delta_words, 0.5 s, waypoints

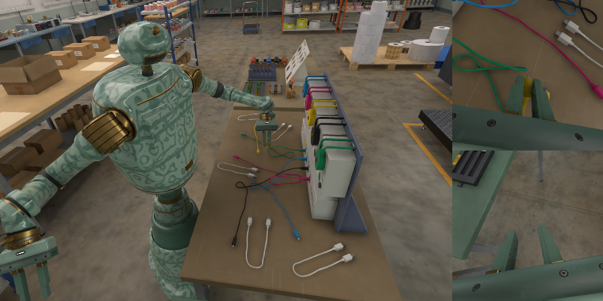R -478 600 286, 23 75 -62, -94 0 -35, 32. L 172 753 1090, -3 75 -66, -100 -1 2, 13. Base. Camera 1674, -3 58 81, 100 5 0

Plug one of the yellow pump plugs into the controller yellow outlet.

R right 115 up 53 near 41 ccw 17 L right 40 up 11 away 8 tipaway 1 ccw 33 close 13
